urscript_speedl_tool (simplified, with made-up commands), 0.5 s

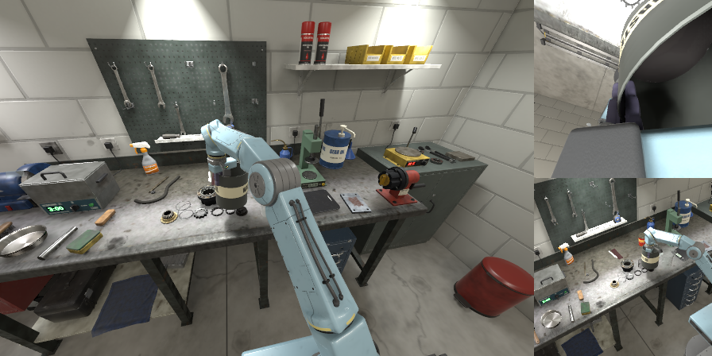R -194 408 584, -8 99 -8, 69 12 71, 3. Base. Camera 651, 0 55 83, 100 0 0

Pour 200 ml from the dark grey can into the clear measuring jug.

speedl(in_tool([-0.020, 0.014, -0.042, 0.35, 0.11, 0.56]), a=5)
rq_move(255)
set_base([0.000, 0.000, 0.000])
